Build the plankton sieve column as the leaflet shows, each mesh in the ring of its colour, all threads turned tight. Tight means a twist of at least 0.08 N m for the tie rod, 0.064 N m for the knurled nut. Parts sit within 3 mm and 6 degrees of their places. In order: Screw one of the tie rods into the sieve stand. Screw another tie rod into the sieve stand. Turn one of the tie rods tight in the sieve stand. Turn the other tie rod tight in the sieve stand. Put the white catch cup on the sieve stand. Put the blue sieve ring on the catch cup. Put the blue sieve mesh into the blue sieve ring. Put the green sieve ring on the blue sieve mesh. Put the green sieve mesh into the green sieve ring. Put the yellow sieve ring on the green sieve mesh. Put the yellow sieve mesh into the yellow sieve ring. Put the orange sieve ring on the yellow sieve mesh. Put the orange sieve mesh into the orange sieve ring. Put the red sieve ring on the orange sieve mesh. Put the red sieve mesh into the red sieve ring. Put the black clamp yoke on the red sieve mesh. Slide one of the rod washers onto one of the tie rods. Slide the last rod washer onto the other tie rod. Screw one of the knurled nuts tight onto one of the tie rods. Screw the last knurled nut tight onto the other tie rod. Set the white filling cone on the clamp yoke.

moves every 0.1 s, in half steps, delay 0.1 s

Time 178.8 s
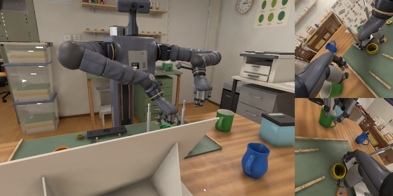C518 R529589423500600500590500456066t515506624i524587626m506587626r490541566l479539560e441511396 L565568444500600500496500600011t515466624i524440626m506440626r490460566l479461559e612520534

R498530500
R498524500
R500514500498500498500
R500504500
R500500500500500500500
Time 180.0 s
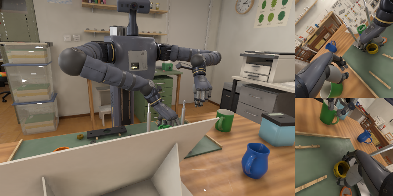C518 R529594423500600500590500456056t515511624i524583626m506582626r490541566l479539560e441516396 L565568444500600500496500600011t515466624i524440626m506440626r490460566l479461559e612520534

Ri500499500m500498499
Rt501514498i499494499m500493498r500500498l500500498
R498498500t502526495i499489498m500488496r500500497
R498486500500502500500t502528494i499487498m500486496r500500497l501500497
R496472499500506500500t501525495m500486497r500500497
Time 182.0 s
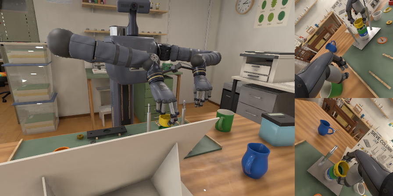C518 R523566395501600499546499411050t515514624i524579626m506579626r490543557l478542552e434501397 L565568444500600500496500600011t515466624i524440626m506440626r490460566l479461559e612520534

hold
hold
R500500500
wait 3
R500512502e504496501
R500522502e504506499
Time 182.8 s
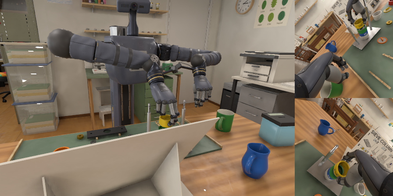C518 R523567395501600499546499411050t515514624i524579626m506579626r490543557l478542552e434501397 L565568444500600500496500600011t515466624i524440626m506440626r490460566l479461559e612520534

R500520500e504510499
R500514500
R500510500
R500510500
hold
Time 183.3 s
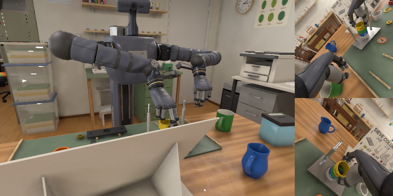C518 R523571395501600499546499411050t515514624i524579626m506579626r490543557l478542552e435503397 L565568444500600500496500600011t515466624i524440626m506440626r490460566l479461559e612520534

hold
Rt501510499
Rt501508499m500496499
Rt500503500i500499500m500499500
Rt500499500i500501500m500501500
R500500500t500498500i500502500m500502500
R500496500t500497500i500503500m500503500
R500478500t500496500i500504500m500504500
R500462502t500496500i500505500m500505500r500499502l500500502
R500470502r500498506l501498505
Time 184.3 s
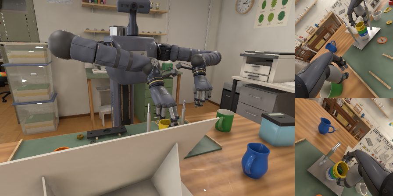C518 R523567395501600499546499411060t515509624i524584626m506584626r490542557l478542552e434501397 L565568444500600500496500600011t515466624i524440626m506440626r490460566l479461559e612520534

Rl500499503
Rl501498503
Rr500500502l501499503
R500498498t500505500i499496500m500496500r500500504l501499504
R501488494500502500500t500513500i499488500m500488500
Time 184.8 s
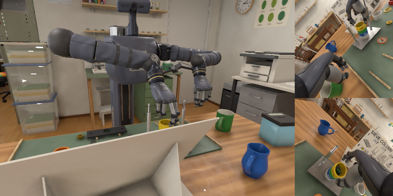C518 R523566395501600499546499411062t515509624i524585626m506585626r490541564l479539558e434500397 L565568444500600500496500600011t515466624i524440626m506440626r490460566l479461559e612520534

R505476485500506500500i500488500m500488500l500500501
R514472458500510500500t500511500i500488500m500488500
R519476430500514500500t500509500i500487500m500487500e516490501
R501492417500516500500t500509500i500494500m500492500e506494501
R475510418500518500500t500508500i500494500m500494500
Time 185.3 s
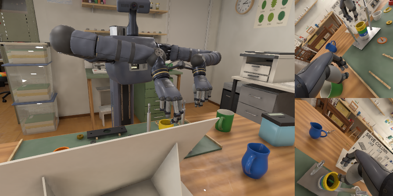C518 R525561381500600499536499407024t515526624i524565626m506565626r490541566l479539559e436498397 L565568444500600500496500600011t515466624i524440626m506440626r490460566l479461559e612520534

R440524442500518500500t500503499i500496499m500497499
R412534469500518500500t501512497i499490498m500491497r500500498l500501498
R401538485500520500500t500501499i500498499m500498499r500499500l500501500e421516507
R401538494500520500500t501509498i499496499m500496499r500500498l500500499e424512512
R403538494500518500500t499496502i501504501m500504502r500500501l500500501
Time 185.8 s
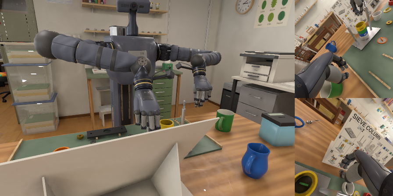C518 R505568371500600500521500402010t516534623i523559624m506559624r490540565l479540559e423502398 L565568444500600500496500600011t515466624i524440626m506440626r490460566l479461559e612520534

R403538494500518500500
R401538494500518502500
R401538494500518502500m500501500
R401540496500518500500e429514533
R405540494502518500500
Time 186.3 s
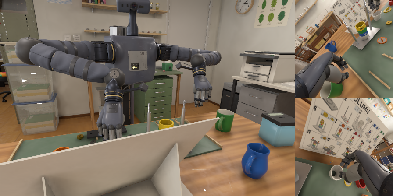C518 R478579369500600500503500400016t515532625i524562625m506562625r490540566l478540559e402508404 L565568444500600500496500600011t515466624i524440626m506440626r490460566l479461559e612520534

R416536494502516500500
R429532497500512502500
R452524497500510502500
R470518498500506500500
R486514497500504500500
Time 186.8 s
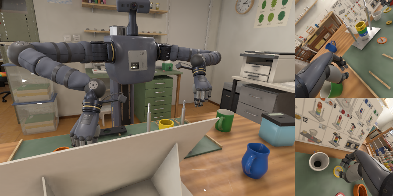C518 R458588368500600500491500400016t515531625i524562625m506562625r490540566l478540559e387512413 L565568444500600500496500600011t515466624i524440626m506440626r490460566l479461559e612520534

R496510499
R500506500
hold
hold
hold
R502510500500496500500
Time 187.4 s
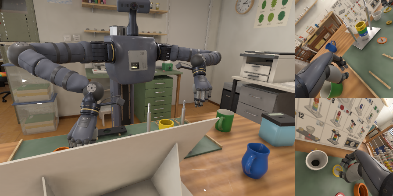C518 R458590368500600500490500401016t515531625i524562625m506562625r490540566l478540559e387512413 L565568444500600500496500600011t515466624i524440626m506440626r490460566l479461559e612519534

R502522500500494500500
R502522500500494500500
R502518500
R500510500498498500500
hold
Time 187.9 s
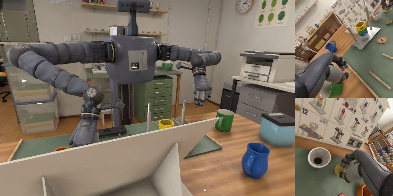C518 R458594368500600500494500400016t515531625i524562625m506562625r490540566l478540559e388514412 L565568444500600500496500600011t515466624i524440626m506440626r490460566l479461559e612519534

hold
hold
R500502500t500506500i500495500m500495500
hold
Rt500506500i499495500m500495500
R500500500t500505500i499495500m500495500
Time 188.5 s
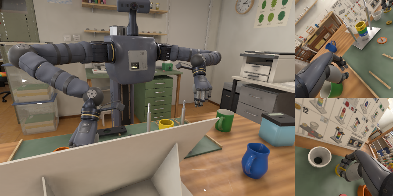C518 R458595368500600500494500400007t515536625i524558625m506558625r490540566l478540559e388514412 L565568444500600500496500600011t515466624i524440626m506440626r490460566l479461559e612519534

Rt500505500i500495500m500495500
Ri500494500m500494500
Rt501505498i500498499m500498499
R500498500t501510496i499497498m499497497r500500497l501500498
R500486500i499498498
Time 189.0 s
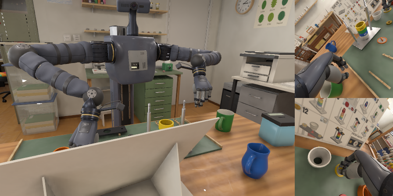C518 R458595368500600499494499400001t515538625i524554626m507554626r490540566l478540559e388514412 L565568444500600500496500600011t515466624i524440626m506440626r490460566l479461559e612519534

R504468501500498500500t501511497i499495498m499495498r500500497l501500497
R518442501500494500500m500494498r500500497e498480502 Le500502500
R538422503500490500500r500500497l500500498
R562422506500488500500
R582432507500488500500t501510497r500500497l500500498
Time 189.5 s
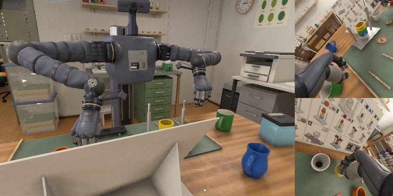C518 R464581368500600499499499400000t515540625i524554625m507555626r490540561l479540555e389509411 L565568444500600500496500600011t515466624i524440626m506440626r490460566l479461559e612520534

R597446506500488500500
R602456507502488500500r500501498l500501498e581468458
R604464508500488500500
R606468508500486500500
R606474508500486500500r500501499l500501499
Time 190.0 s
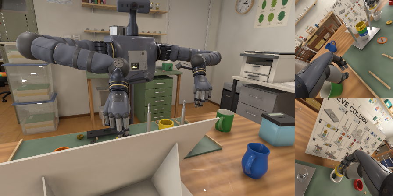C518 R492568371500600500511500401000t515540625i524554625m507555626r490541558l478541553e412502401 L565568444500600500496500600011t515466624i524440626m506440626r490460566l479461559e612520534

R606474508500488500500e594484479
R606474510500488500500e596482486
R605474518498488498500e589484492
R588480543498488498500e574486498
R561486566500488500500
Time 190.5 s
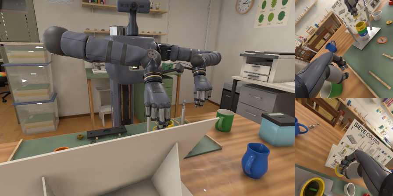C518 R521561375500600500523500403000t515540625i524554625m507555626r490542557l478541552e436498397 L565568444500600500496500600011t515466624i524440626m506440626r490460566l479461559e612520534

R522496577500488500500
R489506577500490498500
R481510559500492498500
R487512536
R495512517500498500500e498500500
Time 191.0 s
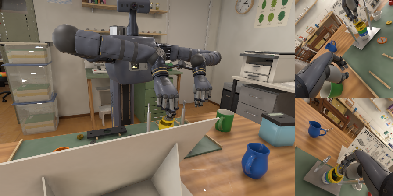C518 R524561393500600499532499405000t515540625i524554625m507555626r490542557l478541552e438498397 L565568444500600500496500600011t515466624i524440626m506440626r490460566l479461559e612520534

R499510508e500498500
R500506502e500500500
hold
hold
hold
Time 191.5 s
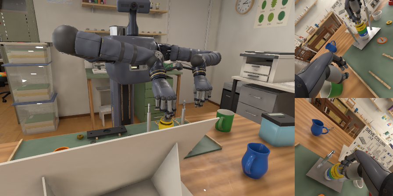C518 R523563395500600499533499406000t515540625i524554625m507555626r490542557l478541552e438498397 L565568444500600500496500600011t515466624i524440626m506440626r490460566l479461559e612520534

hold
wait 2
R498500500496502501500
R500502502491504502500t502510497i498494498
R502504502
R500506500
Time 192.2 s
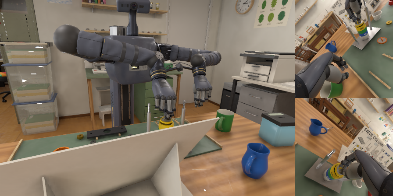C518 R523563395499600496531496405000t515540625i524554626m507554626r490542557l478541552e440498397 L565568444500600500496500600011t515466624i524440626m506440626r490460566l479461559e612520534

R498510500
R498512500
R500516500
R500520500
R500516500
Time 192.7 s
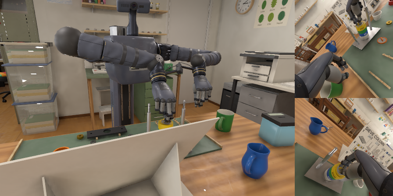C518 R523567395499600496531496405000t515540625i524555626m507554626r490542557l478541552e440500397 L565568444500600500496500600011t515466624i524440626m506440626r490460566l479461559e612520534

hold
hold
Rt501508498i499496499m500496498
R500498500t500503499i500499499m500499499
Rt500499500i500501500m500501500
Rt500498500i500502500m500502500
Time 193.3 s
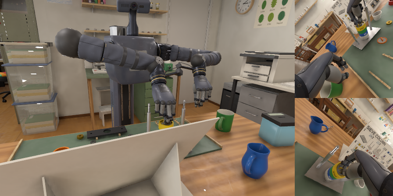C518 R523568395499600496531496405000t515539625i524555626m507555626r490542557l478541552e440501397 L565568444500600500496500600011t515466624i524440626m506440626r490460566l479461559e612520534

Rt500497500i500503500m500503500
R500498500t500496500i500504500m500504500
R500484500t500496500r500500503l500499502
R500470500r500499504l501497503
R500478502t500499499m499501499r500499503l501498504
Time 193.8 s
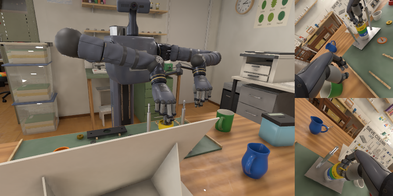C518 R523565395499600496531496405011t515534625i524560626m507560626r490542559l478541553e439499397 L565568444500600500496500600011t515466624i524440626m506440626r490460566l479461559e612520534

Rr500498504l501498503
Rl500500502
Rr500499503l500500502
R500498502t500496500i500504499m500504500
R496494511t500488500i500513499m500512500l500500502
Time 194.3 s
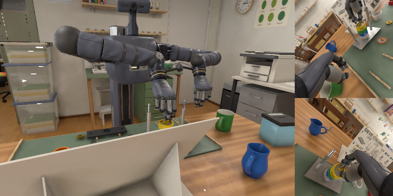C518 R523563395499600496531496405012t515533624i524560626m506561625r491539564l479539558e439499397 L565568444500600500496500600011t515466624i524440626m506440626r490460566l479461559e612520534

R491488525t500480500i499518500m500519500r500501501e498488502
R483486548t500477500i500522500m500521500e503480505
R471490568m500515500
R449498566
R428506547500504500500i500503500
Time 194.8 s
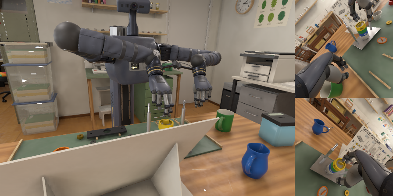C518 R517561407500600495531496405063t515508624i524586625m506586625r491540566l479539559e437496398 L565568444500600500496500600011t515466624i524440626m506440626r490460566l479461559e612520534

R412516514502510500500
R405524484504514501500e413514508
R404526470504516501500e398516513
R407524464502516500500e396522521
R408526460502516502500e395524529
